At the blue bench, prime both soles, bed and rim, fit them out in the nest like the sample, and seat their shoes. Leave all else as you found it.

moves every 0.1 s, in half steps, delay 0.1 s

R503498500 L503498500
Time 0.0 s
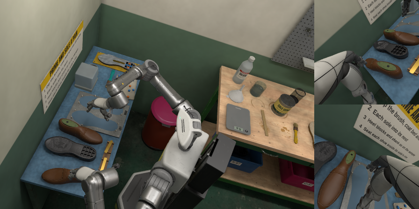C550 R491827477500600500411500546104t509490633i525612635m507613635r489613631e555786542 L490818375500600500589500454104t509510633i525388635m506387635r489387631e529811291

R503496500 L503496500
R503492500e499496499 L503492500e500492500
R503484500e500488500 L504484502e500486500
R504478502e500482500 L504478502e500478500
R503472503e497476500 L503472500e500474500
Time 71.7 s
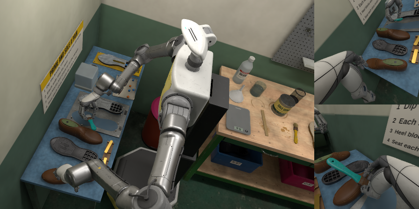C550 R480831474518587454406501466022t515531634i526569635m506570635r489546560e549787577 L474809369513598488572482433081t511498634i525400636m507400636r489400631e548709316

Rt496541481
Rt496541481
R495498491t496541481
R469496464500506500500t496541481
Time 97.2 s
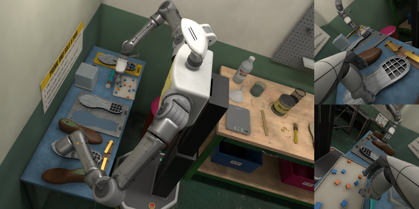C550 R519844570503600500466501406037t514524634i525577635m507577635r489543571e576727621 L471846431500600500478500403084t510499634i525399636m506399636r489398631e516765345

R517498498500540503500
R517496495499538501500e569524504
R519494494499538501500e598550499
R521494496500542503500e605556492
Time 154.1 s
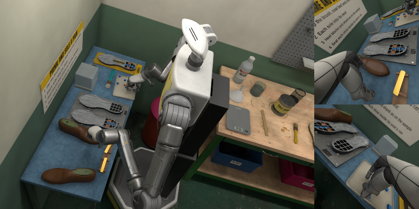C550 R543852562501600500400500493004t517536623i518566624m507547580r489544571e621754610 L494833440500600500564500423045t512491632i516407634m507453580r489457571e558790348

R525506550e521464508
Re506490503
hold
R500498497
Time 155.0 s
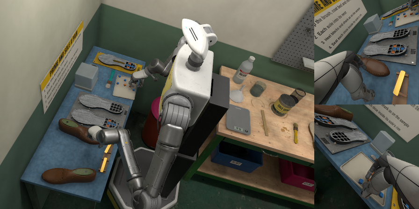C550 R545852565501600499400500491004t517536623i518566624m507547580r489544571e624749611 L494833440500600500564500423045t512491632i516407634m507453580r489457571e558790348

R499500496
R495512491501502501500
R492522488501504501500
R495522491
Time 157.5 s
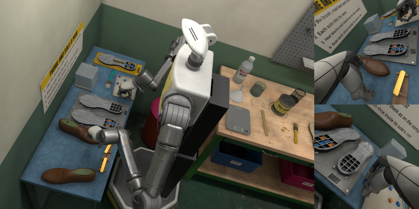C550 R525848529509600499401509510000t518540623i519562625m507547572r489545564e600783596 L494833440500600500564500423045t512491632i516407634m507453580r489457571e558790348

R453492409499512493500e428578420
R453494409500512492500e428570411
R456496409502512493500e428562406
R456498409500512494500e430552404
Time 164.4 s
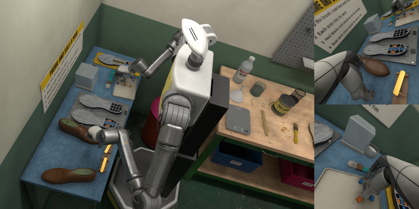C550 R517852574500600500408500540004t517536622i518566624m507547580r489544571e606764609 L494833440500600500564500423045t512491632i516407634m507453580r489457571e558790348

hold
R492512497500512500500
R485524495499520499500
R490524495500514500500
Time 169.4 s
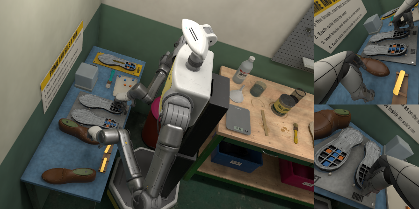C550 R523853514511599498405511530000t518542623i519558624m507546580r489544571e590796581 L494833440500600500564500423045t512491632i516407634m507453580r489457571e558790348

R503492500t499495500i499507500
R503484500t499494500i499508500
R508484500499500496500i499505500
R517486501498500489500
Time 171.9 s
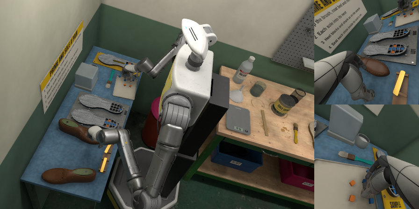C550 R529853584501600499418501557003t517536622i518565624m507547580r489544571e615759610 L494833440500600500564500423045t512491632i516407634m507453580r489457571e558790348

R501498504
hold
hold
hold
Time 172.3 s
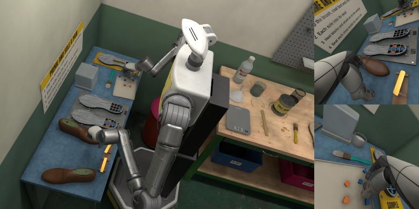C550 R529853584500600500418500557003t517536622i518565624m507547580r489544571e616759610 L494833440500600500564500423045t512491632i516407634m507453580r489457571e558790348

hold
R502498496
R500498494
hold
hold
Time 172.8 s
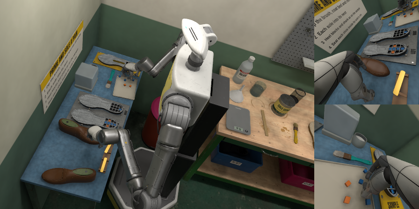C550 R528853584500600500418500557003t517536622i518565624m507547580r489544571e615759609 L494833440500600500564500423045t512491632i516407634m507453580r489457571e558790348

R496512498500502500500
R489524497
R492524497
R499518499
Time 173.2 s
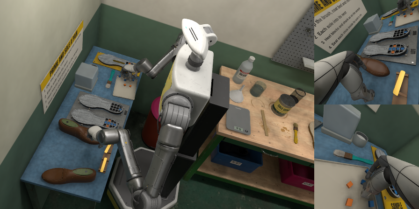C550 R527857584500600500418500558003t517536622i518565624m507547580r489544571e614763608 L494833440500600500564500423045t512491632i516407634m507453580r489457571e558790348

R501508499
hold
hold
Rt501504500i501496500
Rt501505500i501495500
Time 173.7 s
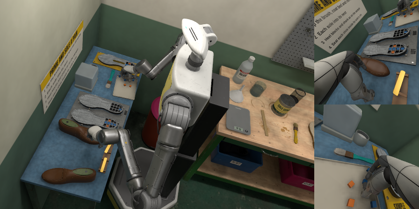C550 R527858584500600500418500558003t517536622i518565624m507547580r489544571e614764607 L494833440500600500564500423045t512491632i516407634m507453580r489457571e558790348

Rt501505500i501495500
Rt500501500i500499500
Rt500504498i500496498m500500499r500500499
Ri500496497m500500497r500500497
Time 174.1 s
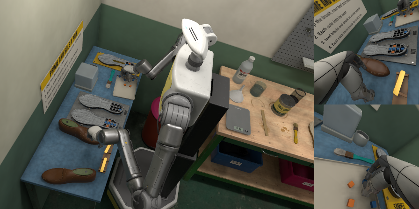C550 R527858584500600500418500558000t518539623i519562624m507547580r489544571e614764607 L494833440500600500564500423045t512491632i516407634m507453580r489457571e558790348

R501488499t501506498i501495497m500500496
R502466496i501495498r500500497
R499460473499498499500m500500497r500500497e491484511
R494470435499492496500m500500497r500500497e476510501
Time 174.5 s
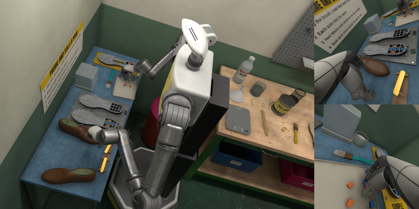C550 R527854583500600500418500558000t518539623i519562624m507547576r489544567e614761609 L494833440500600500564500423045t512491632i516407634m507453580r489457571e558790348

R489482406499488493500e466536488
R486486395497486491500m500501497r500501498e461548479
R486488395496486490500e458552473
R488488393496486490500e454556469
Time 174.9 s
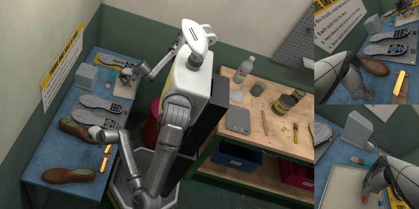C550 R524850560507600498413507549000t518540623i519562624m507548572r489545564e606771605 L494833440500600500564500423045t512491632i516407634m507453580r489457571e558790348

R488488393497486491500e449558463
R488488393497486491500e445558459
R488490393496486490500e442558453
R488490393496486490500e441556449
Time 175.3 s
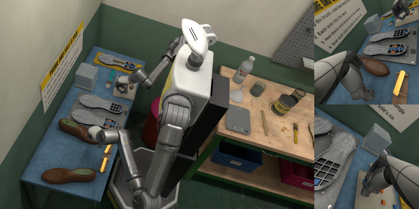C550 R521847537514599497409514539000t518540623i519562624m507548572r489545564e595784595 L494833440500600500564500423045t512491632i516407634m507453580r489457571e558790348

R488500396496486490500e442554442
R488516399497486491500e445550436
R493520422497490494500e458538449
R498508463497496497500
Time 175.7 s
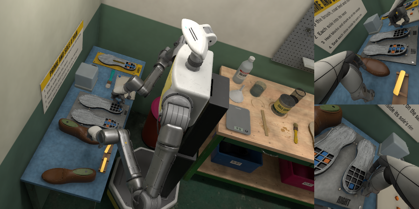C550 R519849517519598497407519531000t518540623i519562624m507548572r489545564e583794583 L494833440500600500564500423045t512491632i516407634m507453580r489457571e558790348

R502500493
hold
hold
hold
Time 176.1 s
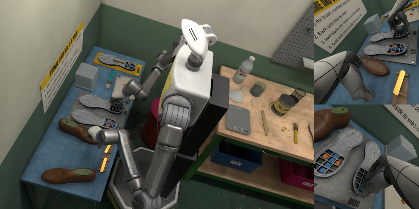C550 R519850515520598496407521530000t518540623i519562624m507548572r489545564e583795582 L494833440500600500564500423045t512491632i516407634m507453580r489457571e558790348

hold
R501500504
hold
hold
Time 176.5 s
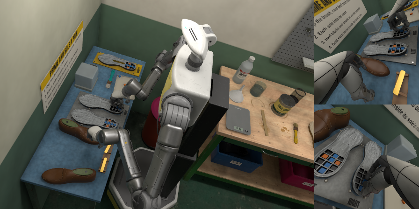C550 R519850515520598496407521530000t518540623i519562624m507548572r489545564e583795583 L494833440500600500564500423045t512491632i516407634m507453580r489457571e558790348

hold
R501506499
R503514497
R501510499
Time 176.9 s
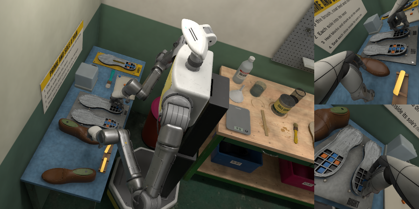C550 R519852515521598496407521530000t518540623i519562624m507548572r489545564e584795582 L494833440500600500564500423045t512491632i516407634m507453580r489457571e558790348

R500504500501500504500
R503502500504500519500
R510504499506500533500
R511506498505500528500
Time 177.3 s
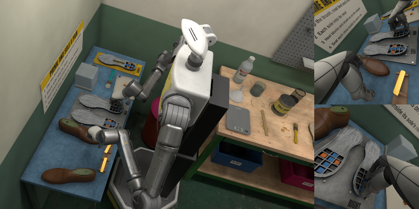C550 R518853515508600499405508530000t518540623i519562624m507548572r489545564e588796581 L494833440500600500564500423045t512491632i516407634m507453580r489457571e558790348

R509508497502500517500
R504506499
R503502500500500503500
hold
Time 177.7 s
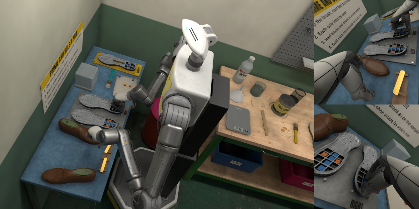C550 R519854515500600500405500530000t518540623i519563625m507548572r489545564e592796581 L494833440500600500564500423045t512491632i516407634m507453580r489457571e558790348

R503498500
Rt500505498i501494497
hold
Rt500502499i500497499
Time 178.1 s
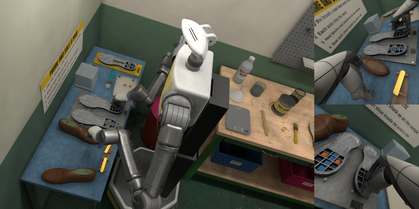C550 R519854515500600500405500530000t518540623i519562624m507548572r489545564e592796581 L494833440500600500564500423045t512491632i516407634m507453580r489457571e558790348

Rt500501500i500500501
R501498501t500499500i500501500
hold
Rt500498500i500502500
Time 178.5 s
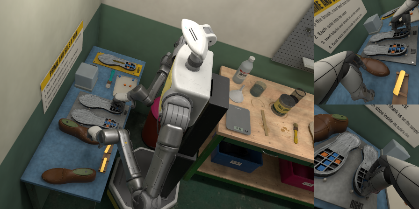C550 R519854515500600500405500530001t518539623i519563625m507548572r489545564e592796581 L494833440500600500564500423045t512491632i516407634m507453580r489457571e558790348

Rt500497500i500503500m500499504r500499504
Ri500502499m500499506r500499505
Rm499500506r500499505
Rm499500504r500500504
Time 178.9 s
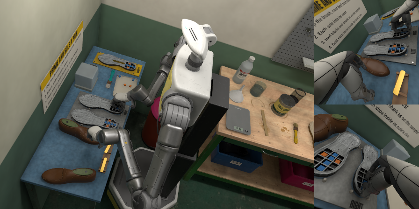C550 R519854515500600500405500530004t517536623i519566624m507547578r490544569e592796581 L494833440500600500564500423045t512491632i516407634m507453580r489457571e558790348

hold
R501488501m500500502
R503472503e493494507
R506472524500510500500e504488516
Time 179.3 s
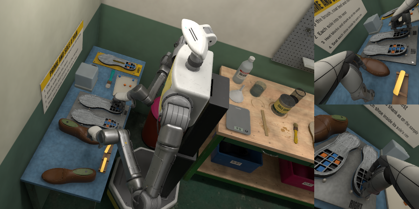C550 R519851515500600500405500530004t517536623i519566624m507547580r489544571e591796582 L494833440500600500564500423045t512491632i516407634m507453580r489457571e558790348

R512486563500526500500e529482522
R520500591500536500500e546476528
R522506603500538500500e550474530
R522506603501540501500e547474527
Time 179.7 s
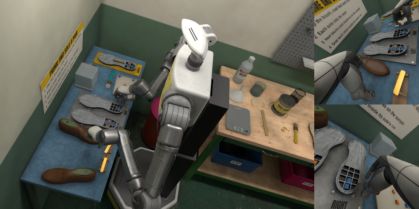C550 R523850536500600499416501555004t517536623i519566624m507547580r489544571e600791588 L494833440500600500564500423045t512491632i516407634m507453580r489457571e558790348

R521506601501542501500e543474523
R519506603503540500500e539472521
R519506603501540499500e535474520
R521504601501542499500e533476518
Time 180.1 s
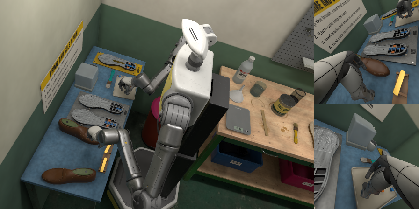C550 R526852555500600499434501575004t517536623i519566624m507547580r489544571e609784593 L494833440500600500564500423045t512491632i516407634m507453580r489457571e558790348

R522506603503542500500e529476517
R516504578501532501500
R507500537
R503500506
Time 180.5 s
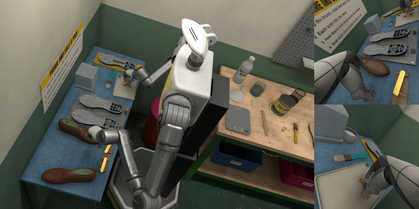C550 R529853571500600499452501588004t517536623i519566624m507547580r489544571e614780596 L494833440500600500564500423045t512491632i516407634m507453580r489457571e558790348

R501500499503500500500
hold
R497506500
R489518502500498500500
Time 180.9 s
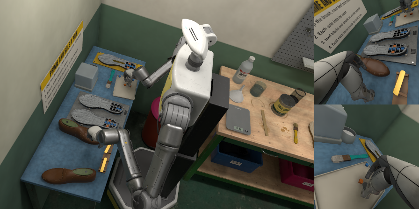C550 R529854572500600500452500588004t517536623i519566624m507547580r489544571e613781595 L494833440500600500564500423045t512491632i516407634m507453580r489457571e558790348

R489524502
R493522501
R499512499t501505500i500497500
R501504499t501506500i500495500
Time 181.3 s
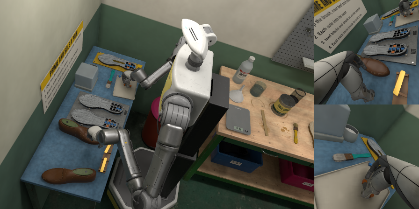C550 R527858572500600500452500588003t517537623i519565624m507547580r489544571e612783594 L494833440500600500564500423045t512491632i516407634m507453580r489457571e558790348

Rt501506500i500495500
Ri500498500
R503500500t500504498i500497498m500500499r500500499
Rt501505497i501495497m500500497r500500497
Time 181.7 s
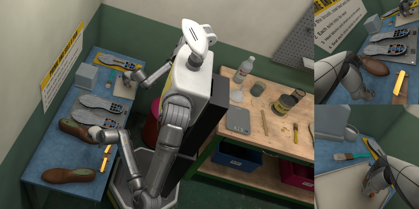C550 R527858572500600500452500588000t518540623i519564624m507547579r489544571e612783594 L494833440500600500564500423045t512491632i516407634m507453580r489457571e558790348

R503488500m500500496
R501468499i501496498r500500497e495488513
R496460479500492497500m500500497r500500497
R488468446497476494500t500505499m500500497r500500497
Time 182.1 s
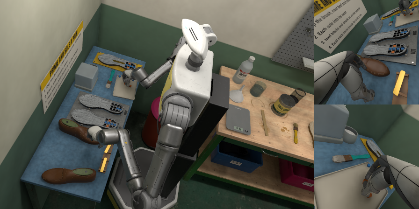C550 R527853570501600500450500586000t518541622i519564624m507547576r490544567e611781596 L494833440500600500564500423045t512491632i516407634m507453580r489457571e558790348

R480478420495466491500
R476482407495460491500t500504499m500501497r500501498e452516496
R476484404493460490500e445516494
R476486404493460490500e442518488
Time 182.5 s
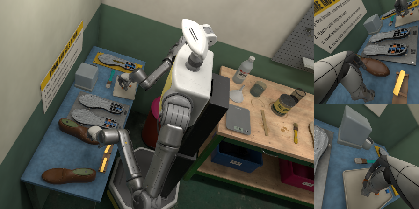C550 R522848549509600497426508566000t518541623i519564624m507548572r489545564e602785594 L494833440500600500564500423045t512491632i516407634m507453580r489457571e558790348

R476488404493458490500e441520484
R478494403490458490500e438522481
R479504405490460490500e437522477
R478514406493460490500e434522471
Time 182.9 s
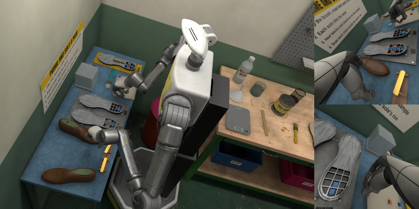C550 R517848530516599496411516543000t518541623i519564624m507548571r489545564e588790590 L494833440500600500564500423045t512491632i516407634m507453580r489457571e558791348

R481514427495468494500e448516474
R491506464e476506489
Re496500498
R504498502499500499500
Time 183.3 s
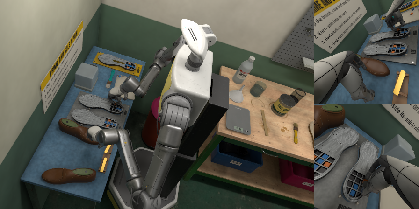C550 R515850521520598497407520530000t518541623i519564624m507548571r489545564e582792586 L494833440500600500564500423045t512491632i516407634m507453580r489457571e558790348

hold
hold
R503508500
R503516500
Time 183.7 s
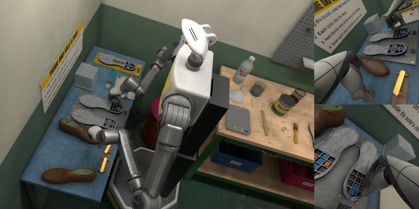C550 R515851521521598497407521530000t518541623i519564624m507548571r489545564e582792586 L494833440500600500564500423045t512491632i516407634m507453580r489457571e558790348

R503512500499500501500
R500504500498500504500
R504502502504500519500
R510504499506500533500
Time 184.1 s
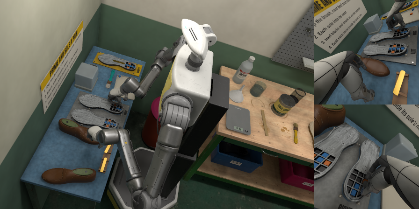C550 R515853521512599498405512530000t518541623i519564624m507548571r489545564e585792586 L494833440500600500564500423045t512491632i516407634m507453580r489457571e558790348

R511506498506500530500
R509508497502500517500
R504506499500500508500
R500502500500500503500
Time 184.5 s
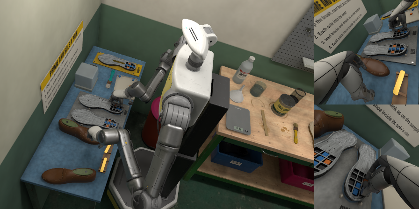C550 R516854521500600500405500530000t518541623i519564624m507548571r489545564e591793585 L494833440500600500564500423045t512491632i516407634m507453580r489457571e558790348

hold
R503498500
hold
hold
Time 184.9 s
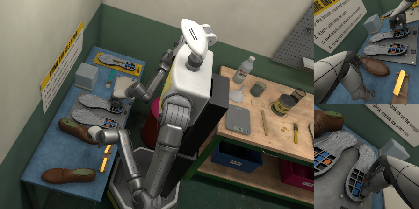C550 R516854521500600500405500530000t518541623i519564624m507548571r489545564e591794585 L494833440500600500564500423045t512491632i516407634m507453580r489457571e558790348

Rt500502499i500498499
R500498500t500499500i500499500
Ri500501500
Rt500499500
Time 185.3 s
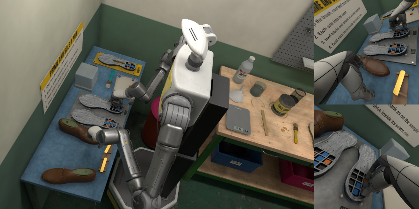C550 R516854521500600500405500530000t518540623i519563624m507548571r489545564e591794585 L494833440500600500564500423045t512491632i516407634m507453580r489457571e558790348

Rt500497500i500503500m500500501r500500501
Rt499496500m500499505r500499504
Rm500500506r500499505
Ri500499500m500500506r500499505
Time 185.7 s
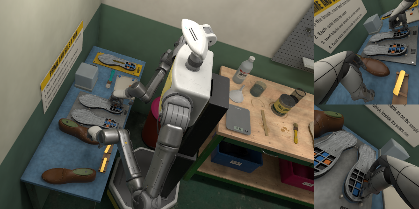C550 R516854521500600500405500530005t517536623i519566624m507547577r490544568e591794585 L494833440500600500564500423045t512491632i516407634m507453580r489457571e558790348

R501490501m500500504
R501474501t500500499r500500502e493492510
R509470519e501480524
R522484550m500500501e525462545
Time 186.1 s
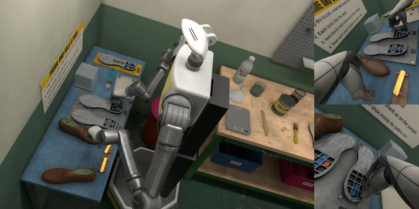C550 R516850522500600500405500530004t517536622i519565624m507547580r490544571e591791587 L494833440500600500564500423045t512491632i516407634m507453580r489457571e558790348

R533498576500498500500e542446559
R538502588e549434564
R538502590500498500500e546428561
R537504589500498500500e545424557
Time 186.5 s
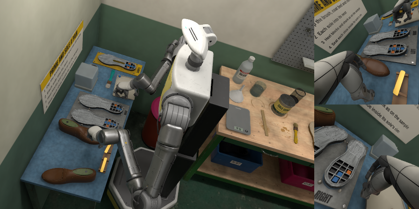C550 R523850540500600500404500529004t517536622i519565624m507547580r490544571e601778600 L494833440500600500564500423045t512491632i516407634m507453580r489457571e558790348

R535504587500498500500e544422550
R537502589500498500500e541422544
R538504588500498500500e537424537
R538504588501498501500e533426532
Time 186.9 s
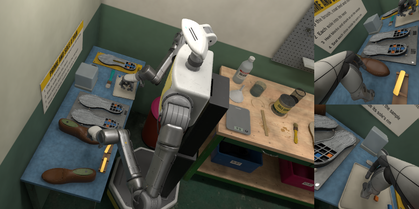C550 R532851562500600500404500527004t517536622i519565624m507547580r490544571e610761610 L494833440500600500564500423045t512491632i516407634m507453580r489457571e558790348

R537504589501498501500
R537504589500498500500
R535502587500498500500
R537502586500498500500
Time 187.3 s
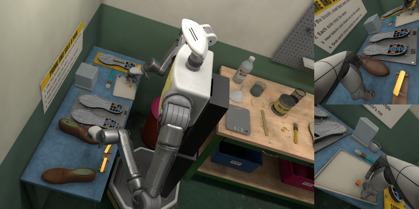C550 R540852582500600500403500525004t517536622i519565624m507547580r490544571e617746615 L494833440500600500564500423045t512491632i516407634m507453580r489457571e558790348

R530502567e518458508
R516500532
hold
hold
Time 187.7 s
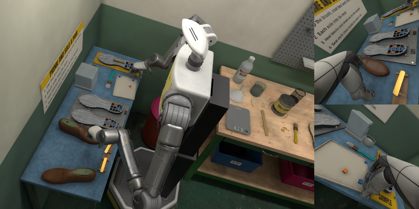C550 R543853589500600500403500525004t517536622i519565624m507547580r490544571e619741615 L494833440500600500564500423045t512491632i516407634m507453580r489457571e558791348

hold
hold
hold
R502498496
hold
